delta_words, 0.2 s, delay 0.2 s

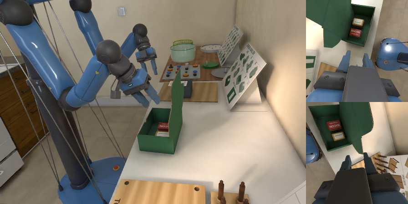R -45 344 656, 47 87 16, 85 -39 -36, 40. L -52 372 1009, 15 87 -47, -96 25 15, 40. Base. Camera 1426, -5 47 88, 99 11 0

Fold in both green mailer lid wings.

R right 3 down 8 near 3 tipaway 1 ccw 1 tipleft 2 L right 22 up 2 near 9 tipaway 1 tipleft 1 B500500500
